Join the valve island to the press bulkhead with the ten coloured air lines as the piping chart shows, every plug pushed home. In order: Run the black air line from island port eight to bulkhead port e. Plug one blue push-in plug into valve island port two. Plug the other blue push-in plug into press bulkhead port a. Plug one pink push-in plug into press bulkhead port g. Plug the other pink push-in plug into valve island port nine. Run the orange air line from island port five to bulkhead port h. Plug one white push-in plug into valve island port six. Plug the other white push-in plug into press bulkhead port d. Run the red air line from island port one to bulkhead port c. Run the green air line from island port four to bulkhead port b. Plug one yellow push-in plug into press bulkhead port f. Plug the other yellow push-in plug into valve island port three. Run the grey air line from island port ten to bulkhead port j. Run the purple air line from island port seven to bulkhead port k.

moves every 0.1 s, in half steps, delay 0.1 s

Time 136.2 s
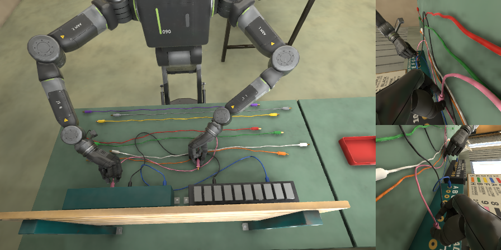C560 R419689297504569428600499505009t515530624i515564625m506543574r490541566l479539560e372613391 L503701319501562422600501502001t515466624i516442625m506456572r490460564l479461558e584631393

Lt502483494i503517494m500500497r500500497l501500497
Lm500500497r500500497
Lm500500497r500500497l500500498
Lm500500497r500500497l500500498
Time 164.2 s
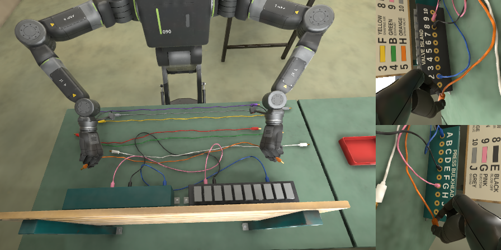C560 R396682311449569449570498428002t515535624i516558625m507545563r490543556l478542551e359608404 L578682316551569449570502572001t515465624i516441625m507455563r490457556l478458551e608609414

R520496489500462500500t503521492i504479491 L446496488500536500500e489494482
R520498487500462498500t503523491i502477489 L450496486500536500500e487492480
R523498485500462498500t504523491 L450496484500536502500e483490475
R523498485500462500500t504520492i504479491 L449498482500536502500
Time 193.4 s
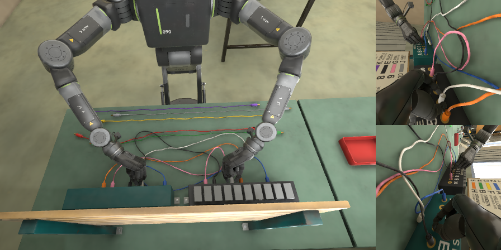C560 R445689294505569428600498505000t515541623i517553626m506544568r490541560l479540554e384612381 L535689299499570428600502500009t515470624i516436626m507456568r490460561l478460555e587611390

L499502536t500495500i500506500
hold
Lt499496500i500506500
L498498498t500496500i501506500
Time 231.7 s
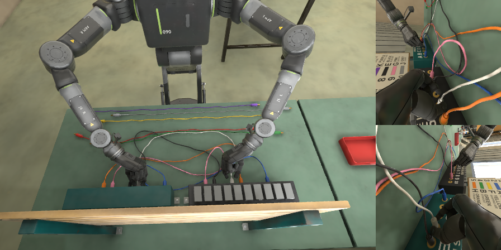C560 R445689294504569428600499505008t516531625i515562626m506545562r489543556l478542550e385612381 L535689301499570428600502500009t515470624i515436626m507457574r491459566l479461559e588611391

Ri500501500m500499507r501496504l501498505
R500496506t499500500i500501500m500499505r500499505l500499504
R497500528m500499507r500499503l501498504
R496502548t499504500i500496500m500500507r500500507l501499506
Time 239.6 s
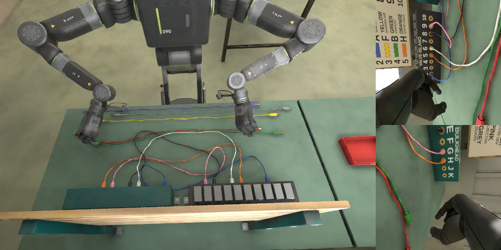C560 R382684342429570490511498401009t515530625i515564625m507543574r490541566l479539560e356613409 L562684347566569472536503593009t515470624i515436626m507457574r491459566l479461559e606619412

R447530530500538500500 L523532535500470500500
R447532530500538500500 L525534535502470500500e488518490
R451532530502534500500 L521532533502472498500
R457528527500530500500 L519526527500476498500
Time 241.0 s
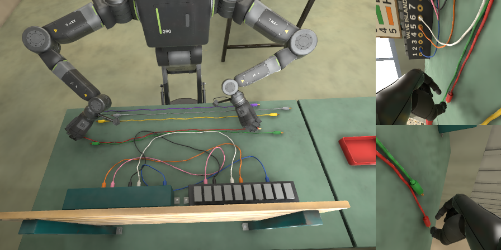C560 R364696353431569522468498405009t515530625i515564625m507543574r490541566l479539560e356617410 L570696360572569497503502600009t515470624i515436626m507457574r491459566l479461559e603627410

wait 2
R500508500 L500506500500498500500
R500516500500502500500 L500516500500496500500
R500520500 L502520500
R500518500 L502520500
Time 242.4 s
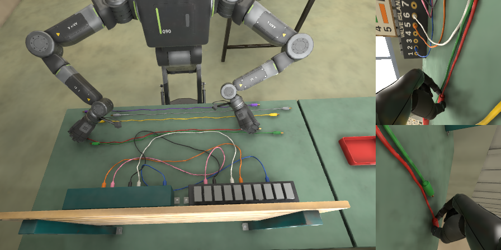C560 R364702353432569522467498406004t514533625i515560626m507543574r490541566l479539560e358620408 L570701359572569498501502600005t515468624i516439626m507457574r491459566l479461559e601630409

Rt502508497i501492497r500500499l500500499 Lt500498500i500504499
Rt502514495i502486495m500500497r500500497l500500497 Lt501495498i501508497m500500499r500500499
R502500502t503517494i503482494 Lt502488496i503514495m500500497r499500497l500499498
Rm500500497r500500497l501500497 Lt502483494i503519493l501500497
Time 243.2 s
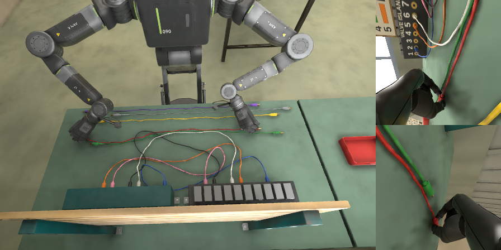C560 R364702353431569522467497406000t514536624i516559626m507544569r490541561l479540555e358620408 L570701359572569498501502600001t515466624i516443625m507457570r490459562l479460556e601631409

R504486494502496500500t503523491m500500497r500501497l500500498 L500486494500502500500t503480493i504520492m500500497l500500498
R504476488502494500500i502478490m500500497l500501498 L498476488500506500500t502487496i501513495m500500497r500499497l500500498
R509466480500490500500t504517494i503485494m500500497r500501498l500501498e496480502 L499468480500510500500t502490497i497510496m500500497l500499498e510474500
R513462472500484500500t504511497i502491497e496480502 L501464470500514500500t505491497i494511495m500500497r500499497l500499498
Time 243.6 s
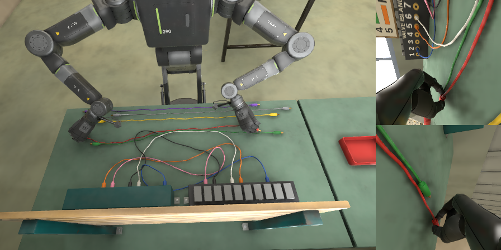C560 R365698351431569521470498405000t513535624i516558625m507544565r490541558l479540552e358618408 L570698357572569496504502600000t512465624i521443626m507457566r490459559l479460553e602628409

R519462463500476500500m500501498r499501499l500501499e496480502 L503462462500518500500t506490497i499511496m500499498
R523462455500468500500e496482504 L503462454500524502500m500499498r500499498l500499499
R526462449500464500500r499501499e496482504 L506464448500528502500
R528462445498462500500e496482504 L508464444500530500500t501487496m500499499r499498499
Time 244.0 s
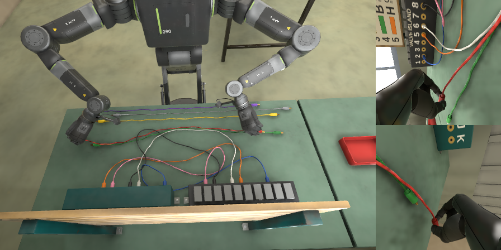C560 R368692343428569510485499401002t515535624i517558625m507544563r490542556l478542551e357615408 L570692350571570488516502599002t517467624i516443625m507456563r490458556l478459551e604623410

R530466447498462500500t502514496i501488496 L508466444500530500500t500485495i502513495
R534468449500462498500t502512496i501490497 L508468446498530500500t501482494i503516494
R539474455500462498500t502514496i502488496r500501500 L508474450498530502500t501480493i503518493
R549480458500462500500t502516494i502485494 L507480456498530502500t502478492i504521492
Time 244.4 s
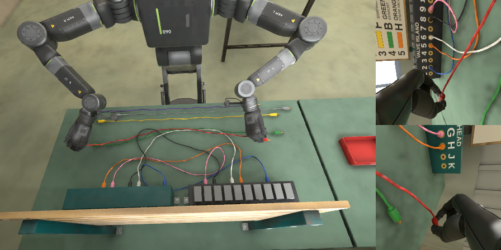C560 R374685331429569490512499401002t515535624i516559625m507545563r489542556l478542551e357612409 L571685337567569473537501593002t516466624i516443625m507455563r490457556l478458551e608617414

R559486464498462500500t502518494i502482493 L509486460500532500500t502476491i505523490
R569492466498462500500t502515494i502484494 L509494464500532500500t502477491
R573496470500460500500t502517493i503483493e513494480 L509496466500530500500
R573498470500460500500t502510497i502489497m500501500r500500499e515494478 L509496468500530502500
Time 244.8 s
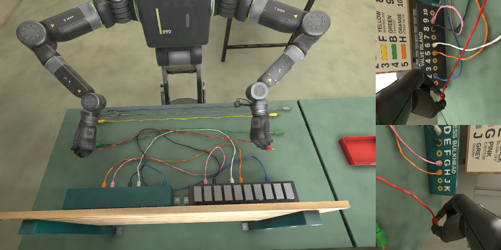C560 R389682321435569468542498409001t515536624i516559625m507545563r490543556l478542551e359611405 L573682327558570457559501581001t516465624i516443626m507455562r490457556l478458551e610614417

R571498470500462498500t502511496i502488496e517494477 L509498468500530502500
R571498472500462498500t502511497i502490497 L507500468500530500500
R573496472500462500500t501511497 L507498468498532500500
R571496470498462500500t501513496i502487496 L507496466498532502500t501480492i504520491
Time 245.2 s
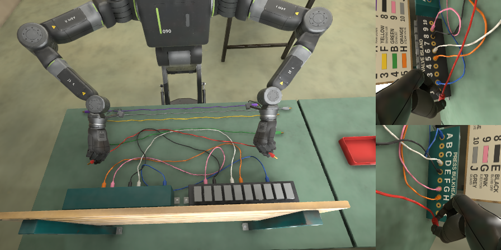C560 R402682315445570454563499422002t515535624i516559625m507545562r490543556l478542551e361610401 L574682320549570447573501569001t516465624i516443626m507455562r490457556l478458551e610613418

R573496470500462498500t501511496i501489496 L509496470500530500500t501478491i505522490
R571498474500462498500t501512496i501488496e525492471 L507496472500530500500t501480492i504520491
R571498478500462500500t502514495i502486495 L507496474500530500500t499487496i502513495
R569500482500460500500t502513496i502489496 L509498478500530502500t499490497i502511496
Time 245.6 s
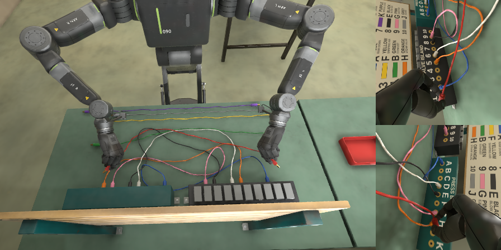C560 R418682308460570441582498442002t514535624i516558625m507545562r490543556l478542551e366609396 L575682313535570437586502551001t516465624i516443626m507455562r490457556l478458551e609609415

R571498484498462500500t502511497i502490497 L509498482500530502500
R570500486500462498500t502513496i502488496 L509500484500530500500
R570500486500462498500t501511496i501490496 L509500484500530500500e483504477
R568498486500462500500t501512496i501488496 L509500484500530500500
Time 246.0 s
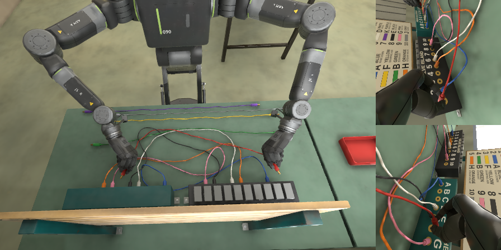C560 R436682304480570431596498470002t515535624i516559626m507545563r490543556l478542551e374608388 L577682307519569430596502528002t515466624i516443626m507455563r490457556l478458551e604604408

R564504488500464500500t502511497i502490497 L508504486500528500500
R556508486500466500500t502511497 L507506484500526500500e481528477
R542512487500472500500t502512497i502488496 L502512486500522500500e481536477
R528514487500480498500t501511497i501489496 L502516488500516500500e481536479
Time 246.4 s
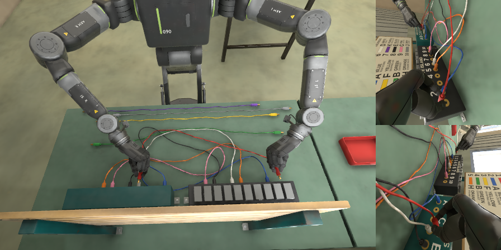C560 R449684301496570428600499493002t515535624i516559626m507546563r490543556l478542551e381607383 L578683304506569428599502510002t515466624i516443626m507455563r490457556l478458551e601607404

R514516490500486498500 L500516492500510500500
R504514494 L500512496500506500500
R500508500 L498506498
R498502502
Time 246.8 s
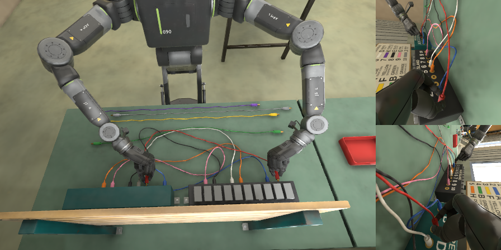C560 R453687298504570428600498504002t514535624i516559625m507546563r490543556l478542551e386610380 L578688302499570428600502501002t514466624i516443626m507455563r490457556l478458551e598613400

L498498502
hold
R498498502500498500500
hold
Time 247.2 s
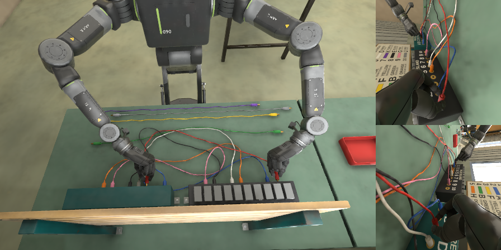C560 R453688298504570428600498504002t514535624i516559625m507546563r490543556l478542551e386610380 L578688302499570428600502501002t514466624i516443626m507455563r490457556l478458551e598614400

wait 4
R498498502 L498496502
hold
L498496504t502489496i502511496
hold
L498496502
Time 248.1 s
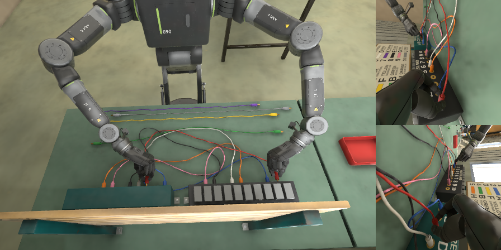C560 R453688298505570428600498505002t514535624i516559625m507546563r490543556l478542551e386610380 L578688302499570428600502501002t515466624i516443626m507455563r490457556l478458551e598613400

hold
hold
hold
hold
hold
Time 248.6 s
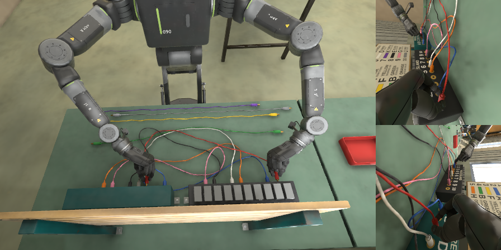C560 R453688298505570428600498505002t514535624i516559625m507546563r490543556l478542551e386610380 L578688302499570428600502501002t515466624i516442626m507455563r490457556l478458551e598613400

hold
R500502500 L500502502498500498500
R500508498 L500508500
R500508496 L500508498
R498502494498502500500 L498504494
R500500494 L498500494
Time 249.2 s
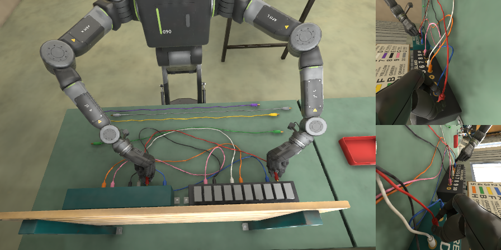C560 R453689297505570428600498505002t514535624i516558625m507546563r490543556l478542551e387612380 L578689301500569428600502501002t515466624i516442626m507455563r490457556l478458551e597615399

R498500494 L498498494
hold
Lt501488497i502512496
Lt500486496i502514495
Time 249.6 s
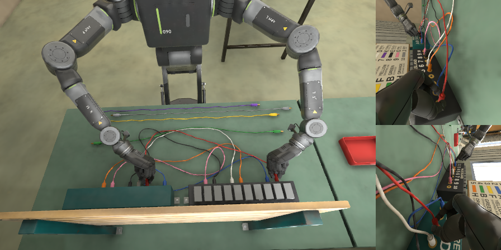C560 R453689296504569428600498504002t514535624i516558625m507546563r490543556l478542551e387612379 L578690300500569428600502501002t516466624i516442626m507455563r490457556l478458551e596616399

Lt501483495i503517494
Lt501481493i503519492
Lt501479492i503522491
Lt501478491i502524489
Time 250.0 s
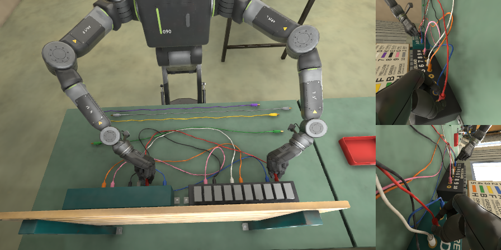C560 R453689296504569428600498504002t514535624i516558625m507546563r490543556l478542551e388612379 L578690300500569428600502501001t516465624i518442626m507455563r490457556l478458551e596616399

hold
Lt502478491
hold
hold
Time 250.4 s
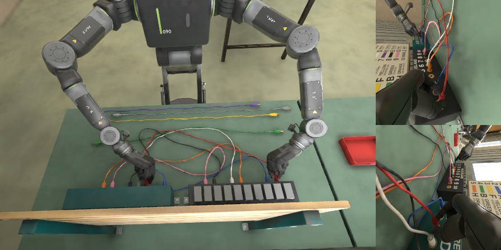C560 R453689296504569428600498504002t514535624i516558625m507546563r490543556l478542551e388612379 L578690300500569428600502501001t516465624i518442626m507455563r490457556l478458551e596616399

L498496504
L498496508
L500496508t502481493i502521491
L502494506t501489496i500514494
L502494500t501491497i500512496
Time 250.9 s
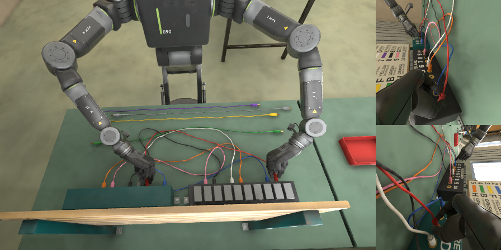C560 R453690296504569428600498504002t514535624i516558625m507546563r490543556l478542551e387612379 L578689301500569428600502501001t515465624i518442626m507455563r490457556l478458551e597615399

L500496494
Li502511496
hold
Lt500487496i502514495
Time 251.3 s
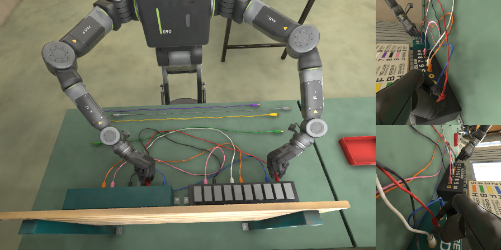C560 R453689296504569428600498504002t514535624i516558625m507546563r490543556l478542551e387612379 L579689300500569428600502501002t516466624i516442626m507455562r490457556l478458551e596615399

Lt501485495i503516494
Lt501483494i503518493
L498498502t501479492i504522491
L498498506t502477491i504524490
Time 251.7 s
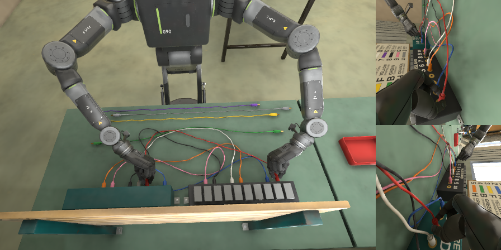C560 R453689296504569428600498504002t514535624i516558625m507546563r490543556l478542551e387612379 L579689300500569428600502501002t516466624i516442626m507455562r490457556l478458551e596615399

L496498508t501480493i504520492
Lt500487496i502513495
L496498502t501490497i500511496
L496498496
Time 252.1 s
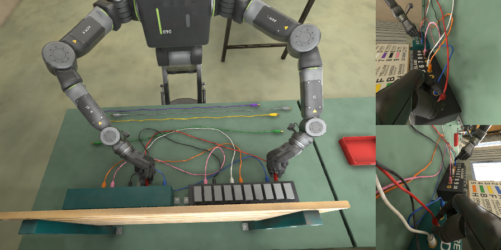C560 R453690296504569428600498504002t514535624i516558625m507546563r490543556l478542551e387612379 L578690301500569428600502501001t514465624i521443626m507455562r490457556l478458551e597615399

L496498494t504490497
Li501511496
hold
hold
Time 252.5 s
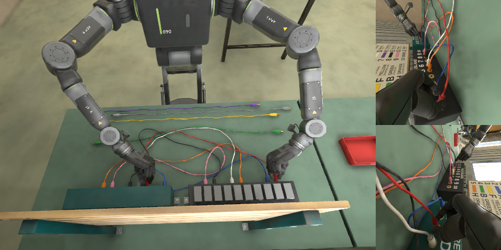C560 R453690296504569428600498504002t514535624i516558625m507546563r490543556l478542551e387612379 L578690300500569428600502501002t515466624i516442626m507455562r490457556l478458551e596616398

R500496496 L500496498
R498496492 L500494492
R498496490 L500494490
R496498488t500514495i502488495 L500496488t501487496i502514495
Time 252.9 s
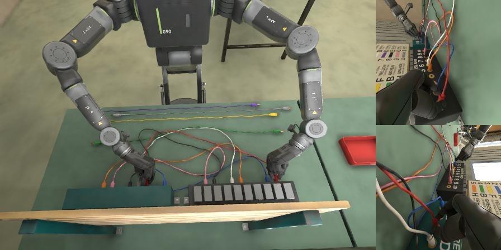C560 R453689295504569428600498504002t515535625i516558625m507546563r490543556l478542551e388612379 L578689299499569428600502501002t516466624i516442626m507455562r490457556l478458551e595616398

R496498486t501516494i503485494 L502496488t501485495i503516494
R496500488t501519493i503483494 L502496488t501483494i503518493
R496498490t501520492i503481492 Lt502480493i504520492
Rt501522491i503478491 Lt502478491i504523490
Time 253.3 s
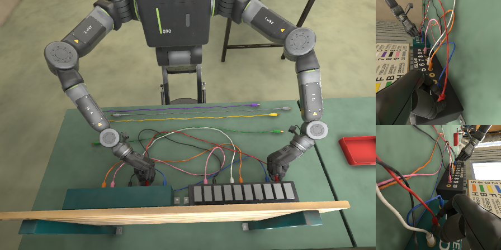C560 R453689294505569428600498505001t515536624i516559625m507546563r490543556l478542551e390612378 L578689298499570428600502501002t516465624i516442626m507455562r490457556l478458551e593617396

Rt501523491i504477490 L500498494t502477491i503524489
Lt501478491
hold
hold
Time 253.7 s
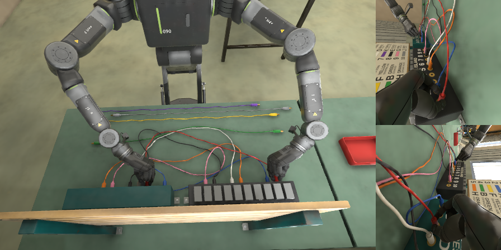C560 R453689294505569428600498504001t515536624i519559625m507546563r490543556l478542551e390612378 L578689298499570428600502501001t516465624i516442626m507455562r490457556l478458551e593617396

R498498498t501519492i501480491 L500496498t502481493i503521491
R498496500t501514495i501485494 L500496502t501486495i502516494
R498496500t501505499i500495499 Lt500495499i498506498
R498496500t501500500i501500500 Lt499501500i494499500
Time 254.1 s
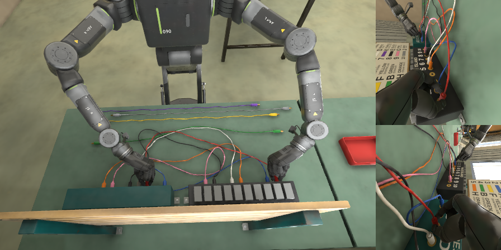C560 R453689294504569428600498504001t515536624i519559625m507546563r490543556l478542551e389612378 L578689298500569428600502501001t516464624i520442626m507455562r490457556l478458551e594617397

Rt500499500i500501500 Li499499500
Rt500498500i500501500 Lt500502500i499499500
Rt500498500i500502500 Lt500502500i499498499
Rt500497500 Lt500504500i499497499
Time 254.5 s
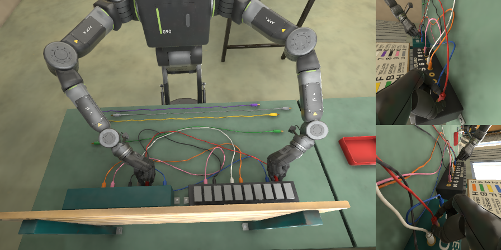C560 R453689294504569428600498504004t515534624i519561626m507546563r490543556l478542551e389612378 L578689298500569428600502501004t515466624i517440626m507455562r490457556l478458551e594617397

Ri500502499 Lt500502500
Ri499501500m500499502r500499501l500499501 Lm500500501
Rt500498500i498501500m500499505r500499502 Lm500500502r500501502l500500503
R500498508t500499500i498500500m500499505 L498498508m500501507r500502506l501502505
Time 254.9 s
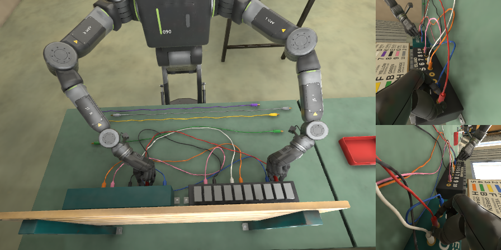C560 R453689294504569428600498504008t515532624i519563625m507545563r490543556l478541551e389612379 L578689298500569428600502501008t515469624i516437625m507455563r490457556l478458551e594616397

R499502530m500499505r500498503l501498503 L497500528t500501500m500501504r500502504l500501503
R500504550t500502501i499497500m499499508r500498509l501498508 L497502546t500498500i500503500m499501509r500502508l501502506
R499504540t500504500i499495500 L497500536t500496500i500505500
Rt500505500
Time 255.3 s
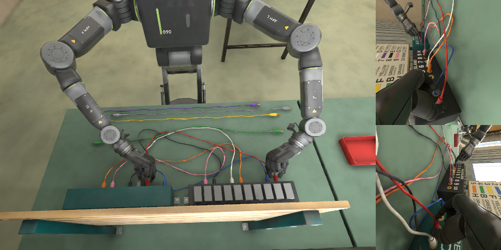C560 R453690299504569428600498504007t515531624i516563626m507543570r490540560l478539555e385612381 L578690302500569428600502501008t515469624i516437625m507456569r490459561l478460556e598615401

Rt500506500i500494500 L498498498t500496500i501505500m500500502
R500500496i501495500 Lt500497500i501505500
R500498496t500504500i501494500 L498498498t500497500i501505500
R498496498t500505500i501494500 L498496500t500497500i500505500
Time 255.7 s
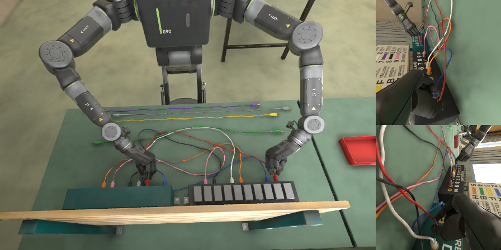C560 R453690300504569428600498504000t515538625i516555626m506543575r490540566l479539560e385613381 L578690304500569428600502501000t515464624i517444626m506457574r490460566l479461559e599615402

R498494496t500505500i501494499 L500494496t499497500i500505499
R496494490t500507500i501493498 L500494490t499496500i500506499
R497494484t499506499i500496499 L501494484i501506499
R497496480t500510496i501491497m500500498r500500499l500501499 L501494482t499495500i500501500
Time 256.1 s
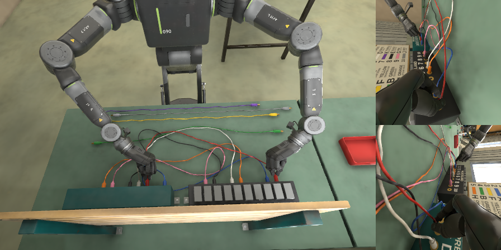C560 R453690300504569428600498504000t516539626i517553626m506543575r490540566l479539560e385612381 L578690303500569428600502501000t515462624i516447626m506457574r490460566l479461559e598615401

R497496478t500515494i502485495m500500497r500500497l501500497 L501494478t500495499i501505499
R495496474t500518493i503482493m500500497 L501496476t500490496i502511496m500500498r500500498l500500498
R495496472t499518493m500500497r500500497l501501497 L501496472t501485494i503517493m500500497r500500497
R495496470t499519493m500500497r500500497l501501497 L503496472t500484494i502517493m500500497l501500497
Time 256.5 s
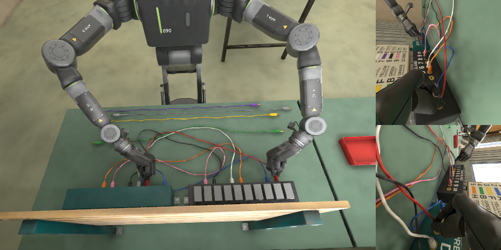C560 R454689299505570429600498505000t518540625i517550625m506543572r490540563l479539557e387612380 L578689302499570428600502501000t517461625i518448626m506457573r490460565l479461558e596616399

Rm500500497 L501496474m500500497r500500497
Rm500500497r500500497l500500498 Lm500500497r500500497l501499497
Lm500500497
Rm501500497r500501497l500500498 Lm500500497r500500497l500500498
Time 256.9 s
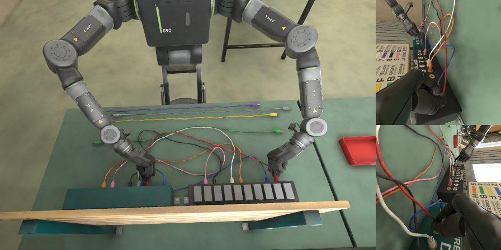C560 R454689298505570429600498505000t518540625i517550625m506543568r490540561l479540555e388612379 L578689300499570428600502501000t521460624i525449626m506457570r490460562l479461556e595616398

Lm500500497r500499497l500500498
R494496488t499517494i503485494m500500497r500501498l500501498 L500498494t496486495i495515494m500500497l500500498
R496498504i502486494r500501498 L498500510t495487496i494514495m500500497r500499498l500499498
R496500510t498516495i502487495m500501498 L495502516t495490496i494512495r500499498
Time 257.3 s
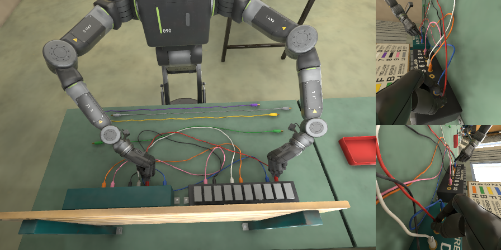C560 R454689298505570429600498505000t518540625i517550625m507544565r490541558l479540552e388612379 L578689301499570428600502501000t521460624i525448626m506457566r490459558l479460553e595616398

R498500510r500501499l500501499 L498500512t497489496m500499498l500499499
Rt497515496i495490496m500501499r499501499 Lt500488496i502513495r500499499l500499499
Rt500513496i501489496r499502499 Lm500499499r500499499
Rt501512496i502489496 Lt500490498i502509497
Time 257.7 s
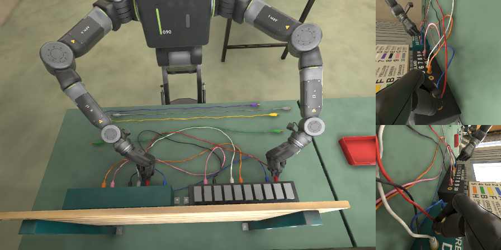C560 R453690299504569428600498504000t515540626i517552626m506545563r490542556l478542551e385612380 L578690302500569428600502501000t516461624i517449625m506456563r490458557l478459551e598615401

Rr500501500 Lt499492498i500508497r500499500
Rt501507498i501494498m500500503r500499502l500499501 L498496504t499497499i500504498m500500503r500501502l500501501
R498494502t501498499i500504500m500500506r500499504l501498505 Lt499505499i499496499m500500506r500502506l501503503
Rt501492499i498514501m500497509r500498508l500499505 L498494502t500511500i499489500m500502508r500502508l501502507
